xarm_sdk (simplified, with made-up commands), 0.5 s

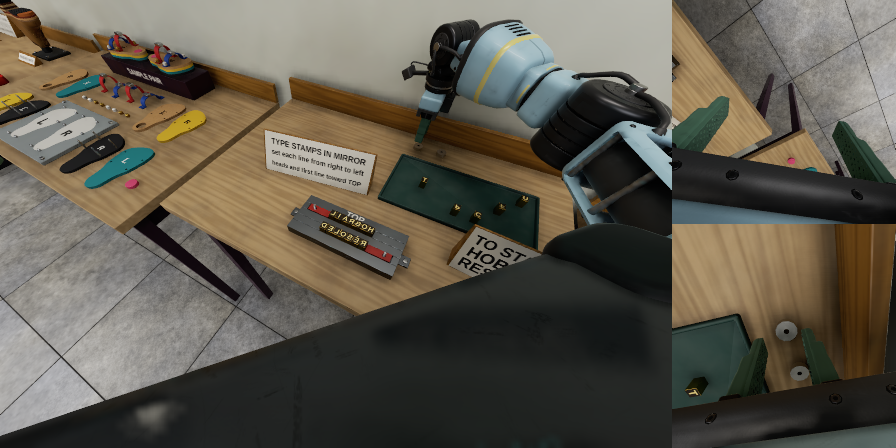R 652 -423 56, 0 0 -100, 70 -72 0, 37. L 419 285 313, 0 0 -100, 0 100 0, 110. Base. Head -17 56. Camera 182 -21 439, 53 -17 -83, -30 -95 0
right.set_servo_cartesian([652.3, -423.2, 56.1, 179.8, -0.2, 44.3])
right.set_gripper_position(288)
left.set_servo_cartesian([418.7, 284.8, 313.2, 179.9, -0.2, -179.9])
left.set_gripper_position(850)
base.move(0.0, 0.0, 0.0)
head.move(-17.3, 56.0)

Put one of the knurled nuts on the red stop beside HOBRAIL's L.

right.set_servo_cartesian([649.6, -428.0, 18.4, 179.9, -0.2, 44.3])
left.set_servo_cartesian([418.7, 284.6, 312.9, 179.9, -0.2, -179.9])
base.move(-0.1, 0.1, 0.0)
head.move(-17.4, 55.9)
